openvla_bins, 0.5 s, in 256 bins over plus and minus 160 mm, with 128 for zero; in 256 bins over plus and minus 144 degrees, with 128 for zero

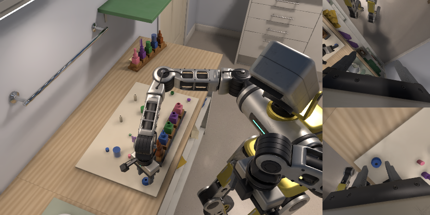R -63 277 1110, -2 70 71, -71 -51 49, 50. L 207 234 667, -1 71 71, 35 66 -66, 110. Base. Camera 1837, 1 -71 -70

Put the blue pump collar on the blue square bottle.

128 128 129 128 128 128 115 128 128 128 128 128 128 255 128 128 128
